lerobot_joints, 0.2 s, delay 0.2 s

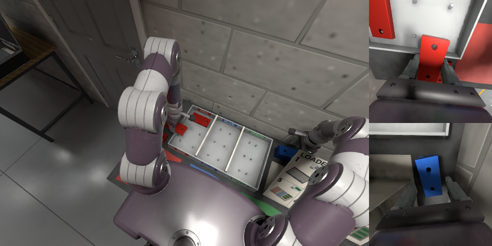R joints 15 59 20 65 1 36 63, 531 -314 90, 0 1 -100, 98 19 0, 74. L joints 17 33 38 102 -2 6 72, 364 282 100, 0 0 -100, -100 5 0, 54. Torso joints 836. Base. Camera 3 32 876, 44 24 -86, 48 -88 0
{"right_j1.pos": 15.2, "right_j2.pos": 59.4, "right_j3.pos": 20.3, "right_j4.pos": 64.7, "right_j5.pos": 0.7, "right_j6.pos": 35.5, "right_j7.pos": 63.1, "right_grip.pos": 78, "left_j1.pos": 16.9, "left_j2.pos": 33.5, "left_j3.pos": 38.1, "left_j4.pos": 101.8, "left_j5.pos": -1.7, "left_j6.pos": 6.5, "left_j7.pos": 71.7, "left_grip.pos": 57, "t1.pos": 836.3, "forward.pos": 0.0, "left.pos": 0.0, "turn_left.pos": 0.0}

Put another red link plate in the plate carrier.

{"right_j1.pos": 15.2, "right_j2.pos": 59.1, "right_j3.pos": 22.1, "right_j4.pos": 63.1, "right_j5.pos": 0.8, "right_j6.pos": 35.7, "right_j7.pos": 63.1, "right_grip.pos": 78, "left_j1.pos": 4.3, "left_j2.pos": 38.9, "left_j3.pos": 33.3, "left_j4.pos": 97.3, "left_j5.pos": -1.5, "left_j6.pos": 10.2, "left_j7.pos": 86.5, "left_grip.pos": 46, "t1.pos": 839.7, "forward.pos": 0.1, "left.pos": 0.0, "turn_left.pos": 0.0}
